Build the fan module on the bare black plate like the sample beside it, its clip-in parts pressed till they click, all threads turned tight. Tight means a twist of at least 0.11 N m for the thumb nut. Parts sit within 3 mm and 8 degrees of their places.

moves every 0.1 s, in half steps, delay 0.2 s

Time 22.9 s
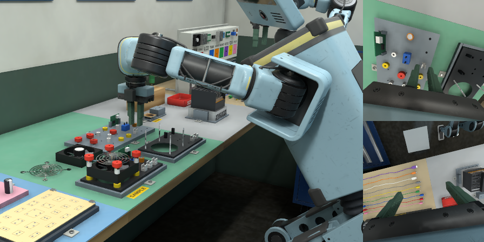C516 R582550720499600500455499411110e654508694 L465605598501600500589499455021e483538525

hold
L500508500
L500516500
L500526500
L500530500
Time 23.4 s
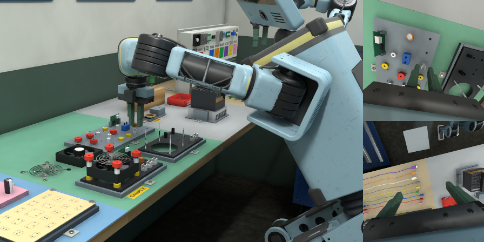C516 R582550720499600500455499411110e654508694 L465607598501600500589499455021e483538525

L500522500
L500508500500500500479
hold
hold
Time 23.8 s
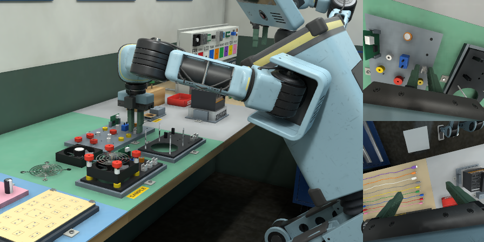C516 R582550720499600500455499411110e654508694 L465611598501600500589499455013e482540526

hold
L500498500
L500486500
L505472497
L526458488
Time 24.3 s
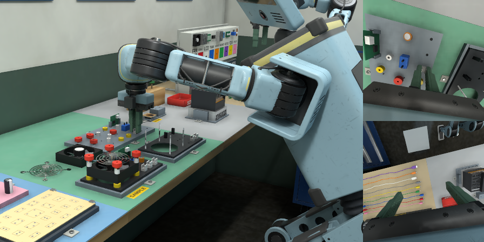C516 R582550720499600500455499411110e654508694 L465610598501600500589499455011e483540526

L550454475e509466463
L578464462e512464453
L599478451e512472443
L611492446e512480445
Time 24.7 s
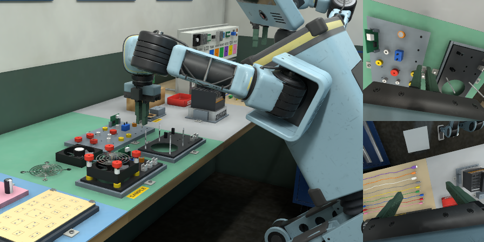C516 R582550720499600500455499411110e654508694 L475602594500600500589500455011e484534519

L611502446e511486449
L604510448e510492461
L594516454e507498473
L568520468e502504486
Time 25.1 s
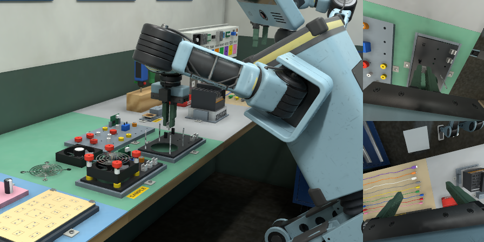C516 R582550720499600500455499411110e654508694 L498601582500600500589500455011e487530508

L540520481e499504496
L518520492
L509516498
L502510499
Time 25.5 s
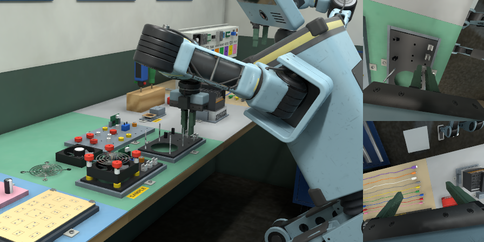C516 R582550720499600500455499411110e654508694 L509606577501600500589499455011e487531506

hold
L500502500
hold
hold
hold
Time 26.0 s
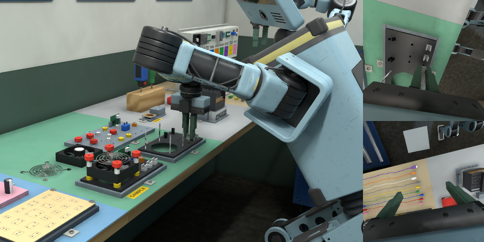C516 R582550720499600500455499411110e654508694 L509607577501600500589499455011e487532506

L500504500
L500508500
L500512500
L500514500
L500518500
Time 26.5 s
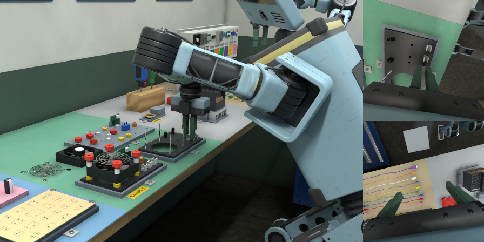C516 R582550720499600500455499411110e654508694 L509608577501600500589499455011e486533507

L500520500
L500522500
L500528500
L500532500
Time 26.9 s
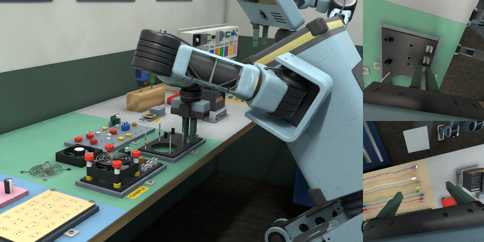C516 R583550719499600500455499411110e654508694 L509610577500600500589500455011e486534507

hold
L500522500
L500510500
L500502500
L500494500
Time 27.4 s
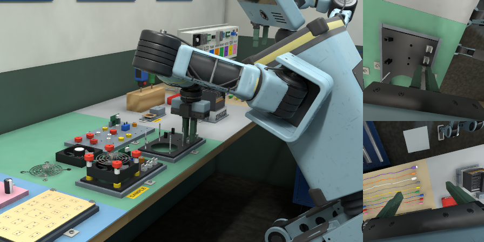C516 R582550720499600500455499411110e654508694 L509610577501600500589499455011e486534507

L500492500
hold
hold
hold
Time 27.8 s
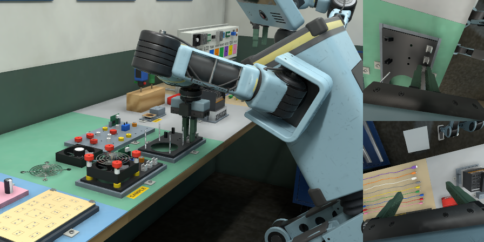C516 R582550720499600500455499411110e654508694 L509609577501600500589499455011e486534507

hold
L500502500e501494502
L500506502
hold
L500502500500500500510
hold
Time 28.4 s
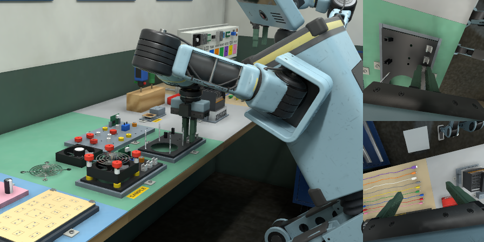C516 R582550720499600500455499411110e654508694 L509610577501600500589499455011e486533507

hold
hold
L500498500
L500484500
L495468505500500500504
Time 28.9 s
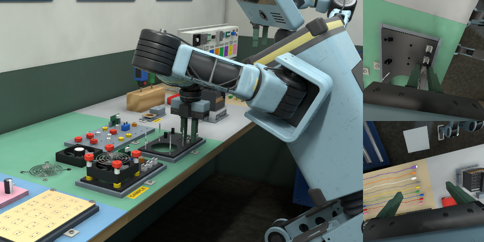C516 R582550720499600500455499411110e654508694 L509610577501600500589499455021e486533507

L473462524
L449464547
L428474564e496488547
L415480575
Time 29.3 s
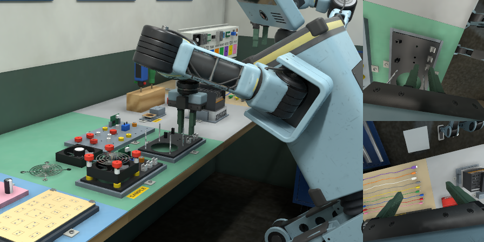C516 R582550720499600500455499411110e654508694 L504603582501600500589499455025e486531509

L409486580
L407492580
L407498580501502502500
L409502580e500518582
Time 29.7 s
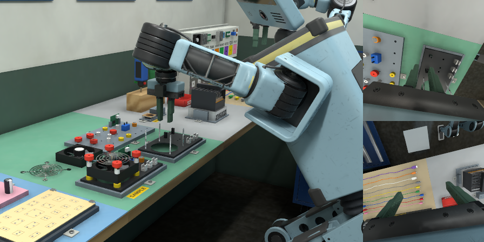C516 R582550720499600500455500411110e654508694 L485600599502600500589498455025e485532523

L414510577e504520588
L423516567
L445522546
L468524527
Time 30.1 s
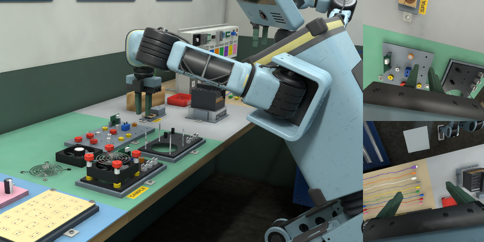C516 R582550720499600500455500411110e654508694 L466601615501600500589499454025e485537541

L486522513
L495516505
L498510501
hold
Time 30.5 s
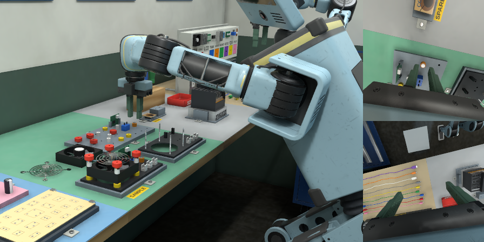C516 R582550720499600500455499411110e654508694 L462606618501600500589499454025e486541546

hold
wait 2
L500508498
L500518498
L500526500
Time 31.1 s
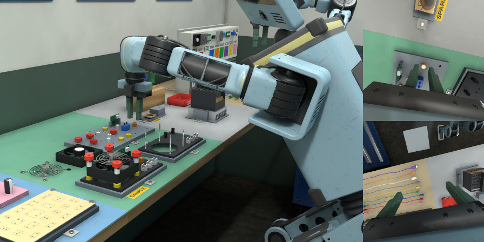C516 R582550720499600500455499411110e654508694 L462606619500600500589500454025e486541546

L500526500
L500518500
L500506500500500500475
hold
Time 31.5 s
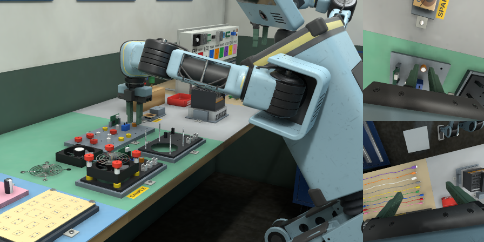C516 R582550720499600500455499411110e654508694 L462611618501600500589500454025e485544547

L500500500
hold
L500498500
L500486498
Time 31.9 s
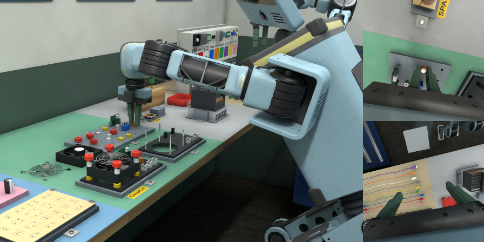C516 R582550720499600500455499411110e654508694 L462612618501600500589500454014e485544547

L507470496
L529460483
L558458465
L585460449e498456435
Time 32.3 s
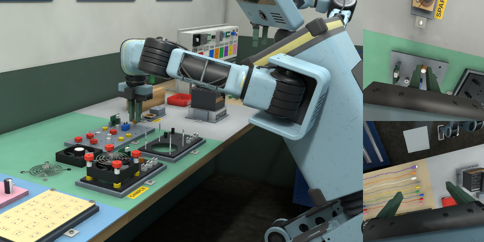C516 R582550720499600500455499411110e654508694 L465606617500600500589500454014e485540544

L602468439e503452433
L609480435
L609490435
L605506438
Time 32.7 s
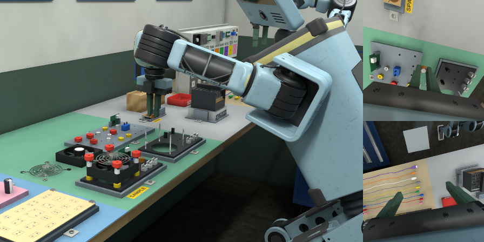C516 R582550720499600500455499411110e654508694 L485599605500600501589500454014e485531529

L595518444e503492464
L564528461e502498484
L532532481
L512530495
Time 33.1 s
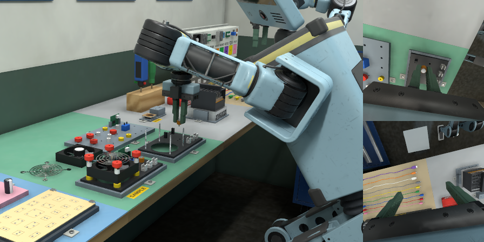C516 R582550720499600500455499411110e654508694 L504602593500600500589500454014e486529521

L505522497
L502512499
hold
hold
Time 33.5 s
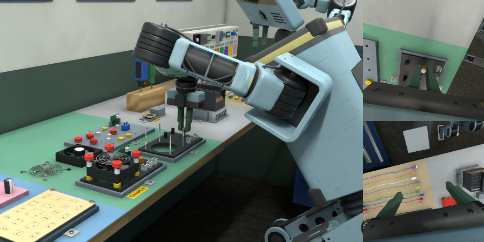C516 R582550720499600500455499411110e654508694 L506607592501600500589499454014e485531522

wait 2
L500504502
L500508502
L500512500
L500514500
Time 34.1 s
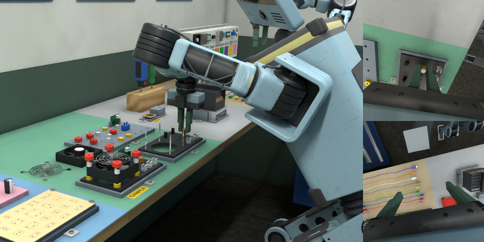C516 R582550720499600500455499411110e654508694 L506608593501600500589499454014e485532522

L500518500
L500520500
L500524500
L500532500
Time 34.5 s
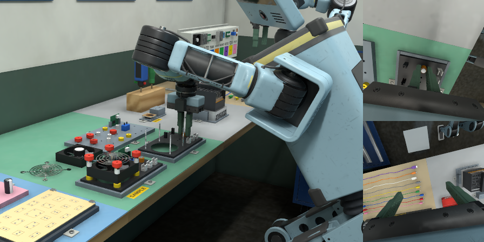C516 R583550719499600500455499411110e654508694 L506610593500600500589500454014e484533522

L500534498
L500532500499500498500
L500518500
L500504500
